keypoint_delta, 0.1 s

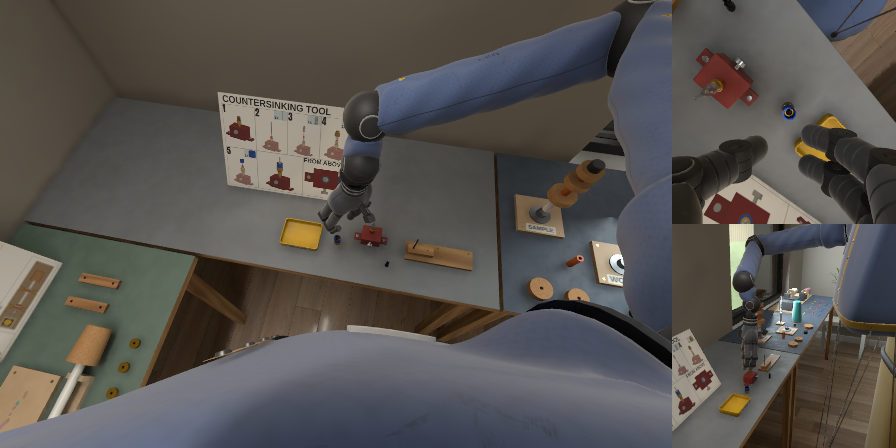R 17 771 413, -12 99 6, -86 -7 -51, 28, tips 0 -26 177, 15 25 178, -15 25 178. Camera 916, 0 89 46, 100 0 0

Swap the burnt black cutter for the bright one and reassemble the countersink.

R487521502508501502509503484t500500500i500500500m500500500
